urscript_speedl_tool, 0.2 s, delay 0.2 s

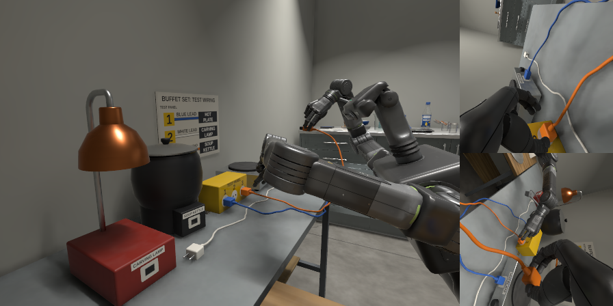R 353 85 1122, -42 84 35, -64 0 -77, 24, tips 15 26 124, 24 64 125, 6 65 125, -10 43 56, -22 41 51. L 111 289 964, -50 81 31, -53 -1 -85, 48, tips 15 -15 124, 24 -78 125, 6 -79 125, -10 -41 66, -21 -39 60. Base. Camera 379, 0 17 98, 100 2 0

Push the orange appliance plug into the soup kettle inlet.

speedl(in_tool([0.000, 0.000, 0.000, 0.00, 0.00, 0.00]), a=5) # right
rq_move(232) # right
set_thumb([0.000, 0.000, 0.000]) # right
set_index([0.000, 0.000, 0.000]) # right
set_middle([0.000, 0.000, 0.000]) # right
set_ring([0.000, 0.000, 0.000]) # right
set_little([0.000, 0.000, 0.000]) # right
speedl(in_tool([0.001, 0.000, -0.002, 0.00, 0.00, 0.00]), a=5) # left
rq_move(128) # left
set_thumb([0.000, 0.000, 0.000]) # left
set_index([0.000, 0.000, 0.000]) # left
set_middle([0.000, 0.000, 0.000]) # left
set_ring([0.000, 0.000, 0.000]) # left
set_little([0.000, 0.000, 0.000]) # left
set_base([0.000, 0.000, 0.00])
